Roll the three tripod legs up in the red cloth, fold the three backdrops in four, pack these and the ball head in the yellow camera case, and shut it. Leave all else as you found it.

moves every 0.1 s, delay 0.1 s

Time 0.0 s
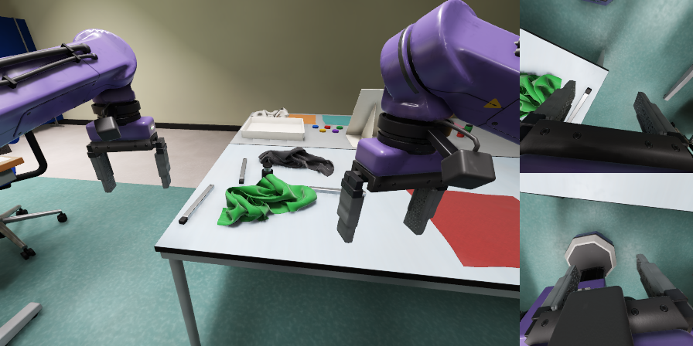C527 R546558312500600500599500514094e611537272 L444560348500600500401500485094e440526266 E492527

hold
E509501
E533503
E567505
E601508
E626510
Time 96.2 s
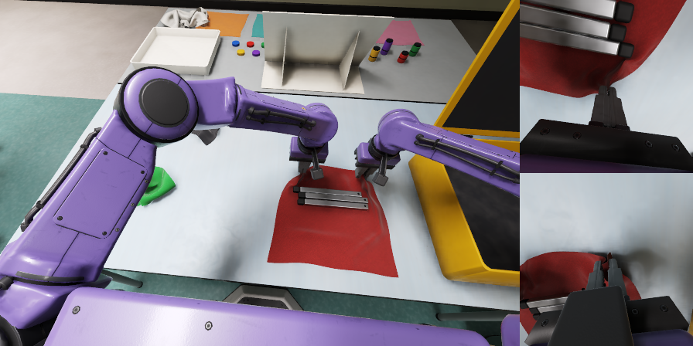C557 R580648342501599512599500489011e627572270 L536648347501599513401500511002e469553308 E506557

R500487488512500499500 L497487487511500499500
R500487487512500499500 L497487486511500499500e503471486
R500489486512500499500 L497488486512500500500e505472484
R499490485512500499500 L497490484512500500500e505476484
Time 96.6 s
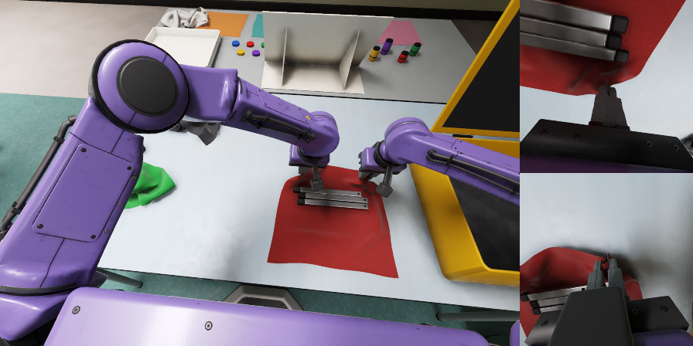C557 R580644339502597525599500490011e631571262 L535644343503597525401500510002e469543304 E506557

R499491484512500499500 L497491484512500499500e504480486
R499492486510500499500 L498493485510500499500e502485489
R500493489508500500500 L498494488508500499500e501489492
R500496493 L499497493
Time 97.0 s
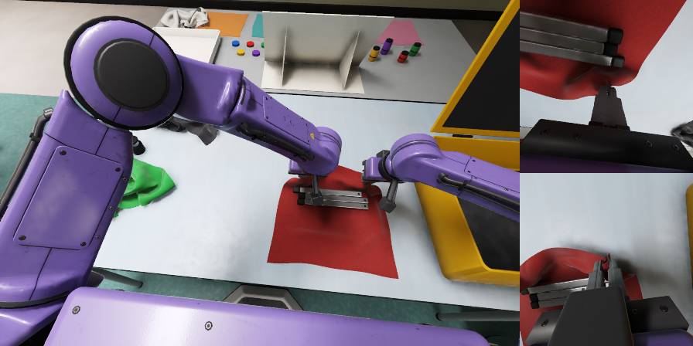C557 R580640334503593538599500490011e635572254 L535640338504592538401500510002e471536299 E506557

hold
hold
hold
hold
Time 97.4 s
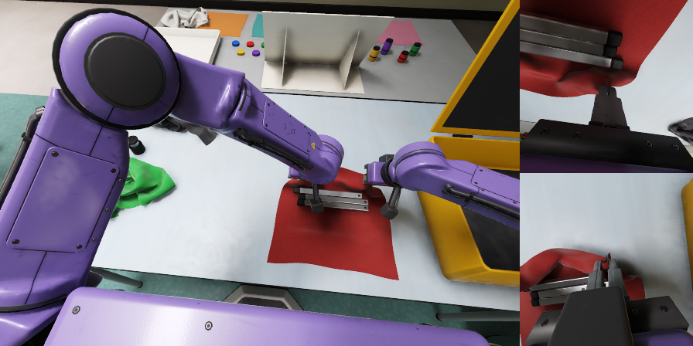C557 R580639332503591541599501490011e636572250 L534640336504591542401499510002e471534298 E506557

hold
hold
hold
hold
hold
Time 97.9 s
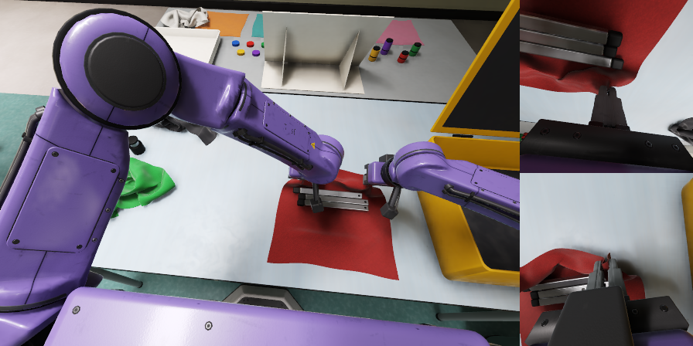C557 R580639332503591541599501490011e636572250 L534640337504591542401499510002e471534298 E506557

hold
R499500501 L498500500 B500500498
R497500502 L497500500 B500500495
R496500503500499499500 L496499501500499500500 B500500491
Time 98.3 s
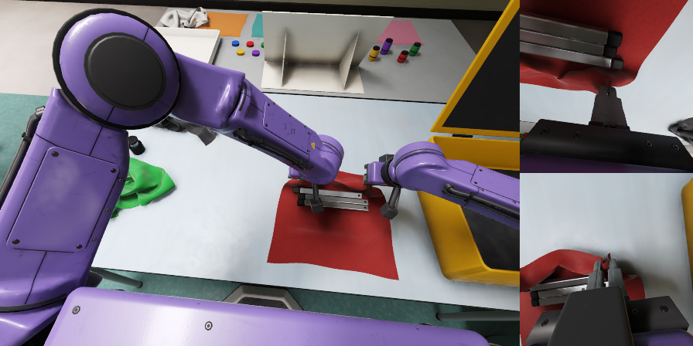C557 R580639332503591541599501490011e636572251 L534640336504591542401499510002e471534298 E506557

R495500503 L495499501 B500500487
R494500504500498500500 L493500502500498500500 B500500483
R491500505500498500500 L490500502500498500500 B500500481
R488500507500497500500 L488500503500497500500 B500500479
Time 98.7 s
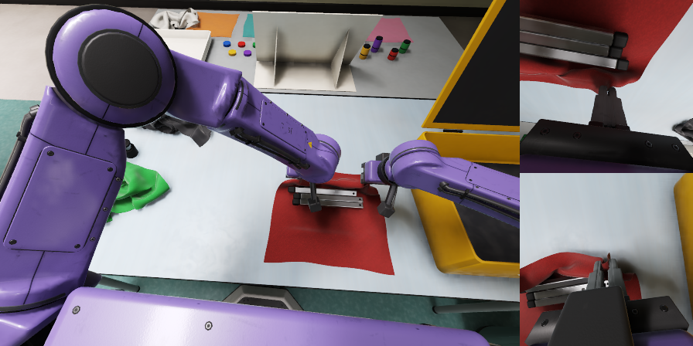C557 R578640333503591541600500491011e635572253 L532640337503591542400500509002e470534298 E506557

R484500509500496500500 L485500503500496500500 B500500478
R483500511500496500500 L482500504500496500500 B500500477
R481499512501495500500 L480500504500495500500e491495501 B500500477
R480499512501495500500e492502519 L479500504500495501500e490495501 B500500477
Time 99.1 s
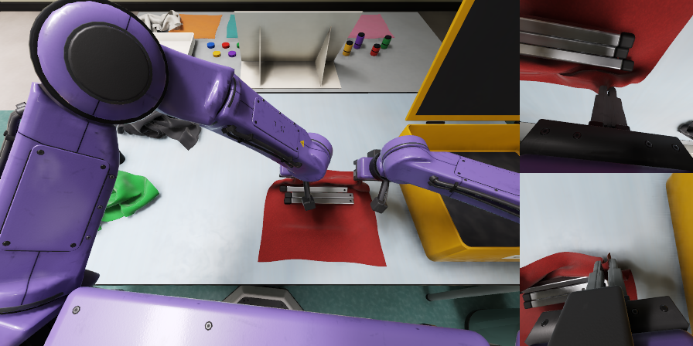C557 R574640336502591541600500495011e633572258 L528640338502591542400500505002e468532297 E506557

R479499512500495500500 L478500504500495500500e490495501 B500500478
R478500511500495500500 L479500503500495501500e491495500 B500500480
R478500511500495500500 L479500503500495500500 B500500482
R479500510500495500500 L480500502500495500500 B500500485
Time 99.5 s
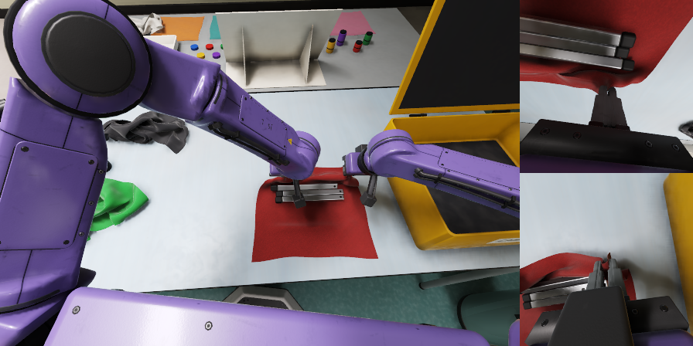C557 R568640340500591541600500500011e630572264 L521640339500591542400499500002e465531298 E506557

R481500509500496501500 L481500502500496500500 B500500489
R484500508500496501500 L484500501500496500500 B500500493
R486500506 L486500501
R488500505500497500500 L489500501500497500500
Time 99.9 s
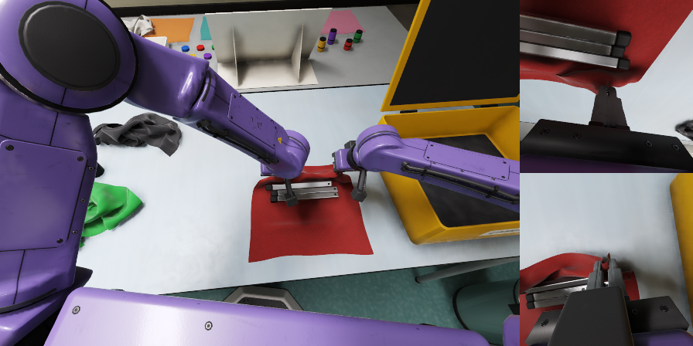C557 R561640343497591541600501506011e627572270 L515640340497591542400500494002e463529297 E506557

R491500504 L491500501
R494499503 L494500501500498500500
R496499502500499500500 L496499500
hold
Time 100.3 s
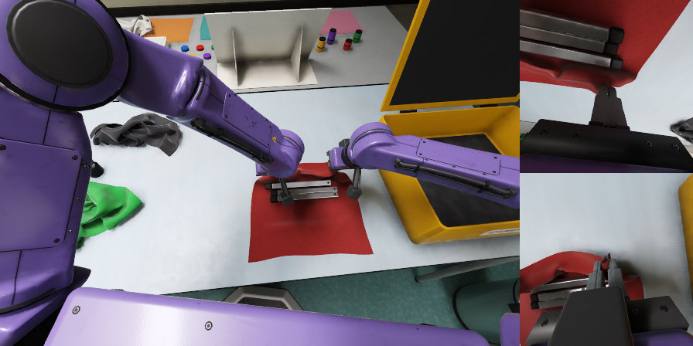C557 R558640344496591541600501508011e625571272 L512640340496591542400500492002e462528297 E506557

R499500500
hold
hold
R501499498501500500500 L498499498501500500500
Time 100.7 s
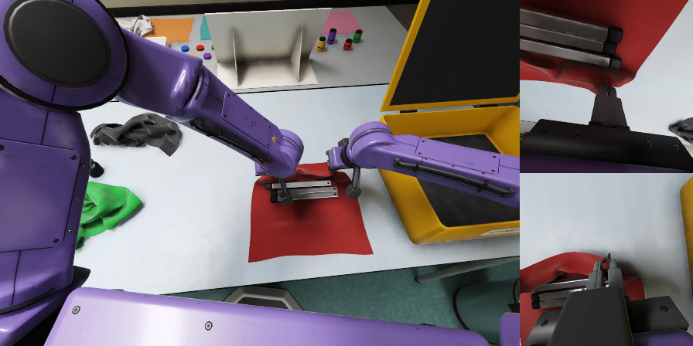C557 R557640345496591541600501508011e625571273 L512640340496591542400500491002e461527297 E506557

R503497496503500500500 L496498496503500500500
R506496494506500501500 L494496492505500501500
R507496491508500501500 L493496490507500501500
R508497490509500501500 L493496488508500502500e513489484
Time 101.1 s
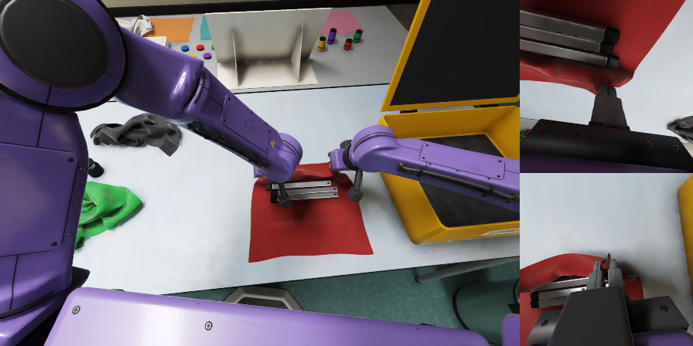C557 R559639343496589545600501508011e626571271 L511639339496589545400500491002e462526295 E506557

R507498489509499501500 L493497488509499501500e511491486
R506499488508500501500 L494498488508500501500e509494490
R505499488508500501500 L495500488508500501500e508497493
R505501488507500501500 L497501487507500501500e509499495
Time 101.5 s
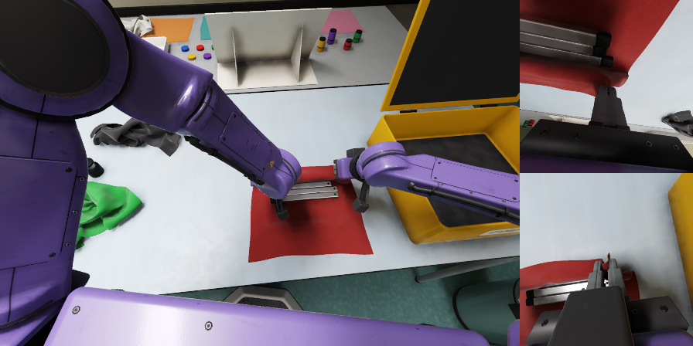C557 R561638340494585553600501509011e630573264 L508638335495585553400499491002e466523290 E506557

R505502488507500501500 L498503487507500501500e509502497
R505505488507500500500 L498505487507500501500e510504498
R504507488507500500500 L498507487507500501500e511506499
R504507490506500500500 L498507489506500501500e510507501
